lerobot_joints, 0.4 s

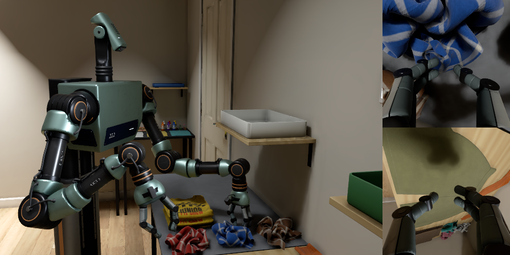R joints -1 30 135 28 -104 -24, 441 -296 951, 42 0 -91, 64 71 30, 28, tips 0 -23 146, 12 22 147, -12 22 147. L joints 27 -11 70 -7 -96 -25, 568 136 785, 4 -6 -100, -87 49 -6, 25, tips 0 21 146, 12 -21 147, -12 -21 147. Torso joints 721. Base. Camera 827 -1117 1413, -34 92 -18, 94 35 1
{"right_j1.pos": -1.0, "right_j2.pos": 30.4, "right_j3.pos": 135.5, "right_j4.pos": 28.2, "right_j5.pos": -104.2, "right_j6.pos": -23.6, "right_grip.pos": 22, "right_thumb_x.pos": 0.0, "right_thumb_y.pos": -22.8, "right_thumb_z.pos": 145.6, "right_index_x.pos": 11.5, "right_index_y.pos": 22.2, "right_index_z.pos": 147.1, "right_middle_x.pos": -11.5, "right_middle_y.pos": 21.6, "right_middle_z.pos": 146.7, "left_j1.pos": 27.3, "left_j2.pos": -11.2, "left_j3.pos": 70.4, "left_j4.pos": -6.9, "left_j5.pos": -95.5, "left_j6.pos": -25.4, "left_grip.pos": 20, "left_thumb_x.pos": 0.0, "left_thumb_y.pos": 21.5, "left_thumb_z.pos": 145.6, "left_index_x.pos": 11.5, "left_index_y.pos": -20.8, "left_index_z.pos": 146.8, "left_middle_x.pos": -11.5, "left_middle_y.pos": -20.8, "left_middle_z.pos": 146.6, "t1.pos": 721.0, "forward.pos": 0.0, "left.pos": 0.0, "turn_left.pos": 0.0}

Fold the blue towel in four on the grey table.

{"right_j1.pos": -1.0, "right_j2.pos": 30.4, "right_j3.pos": 135.4, "right_j4.pos": 28.2, "right_j5.pos": -104.2, "right_j6.pos": -23.6, "right_grip.pos": 22, "right_thumb_x.pos": 0.0, "right_thumb_y.pos": -22.7, "right_thumb_z.pos": 145.5, "right_index_x.pos": 11.5, "right_index_y.pos": 22.3, "right_index_z.pos": 147.0, "right_middle_x.pos": -11.5, "right_middle_y.pos": 21.7, "right_middle_z.pos": 146.6, "left_j1.pos": 28.2, "left_j2.pos": -10.1, "left_j3.pos": 69.8, "left_j4.pos": -1.9, "left_j5.pos": -97.2, "left_j6.pos": -24.9, "left_grip.pos": 20, "left_thumb_x.pos": 0.0, "left_thumb_y.pos": 21.7, "left_thumb_z.pos": 145.7, "left_index_x.pos": 11.5, "left_index_y.pos": -20.7, "left_index_z.pos": 146.9, "left_middle_x.pos": -11.5, "left_middle_y.pos": -20.3, "left_middle_z.pos": 146.6, "t1.pos": 721.0, "forward.pos": -0.1, "left.pos": -0.1, "turn_left.pos": 0.0}
